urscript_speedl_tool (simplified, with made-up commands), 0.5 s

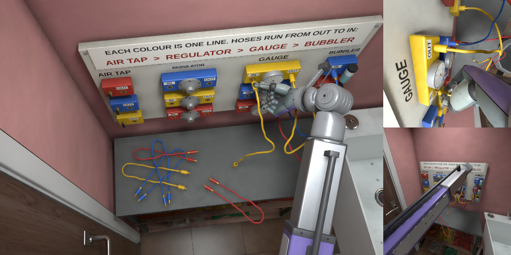R 187 835 485, -86 15 49, 18 98 2, 0, tips 16 39 121, 16 62 122, 7 32 70, -8 29 64, -17 31 56. Base. Camera 1277, 0 92 40, 100 0 0

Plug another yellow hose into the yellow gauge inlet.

speedl(in_tool([0.005, -0.002, 0.011, 0.01, 0.08, 0.01]), a=5)
rq_move(255)
set_thumb([0.002, 0.002, -0.002])
set_index([0.001, -0.002, 0.000])
set_middle([0.000, 0.000, 0.000])
set_ring([0.000, 0.000, 0.000])
set_little([0.000, 0.000, 0.000])
set_base([0.000, 0.000, 0.000])
